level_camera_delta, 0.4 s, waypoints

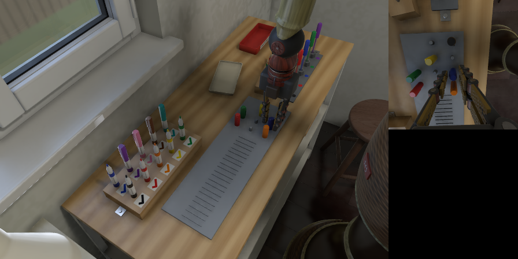R 194 709 641, 0 100 0, 83 -1 -55, 27. Camera 755, -4 76 65, 100 6 0

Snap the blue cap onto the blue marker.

R500500500500500500473
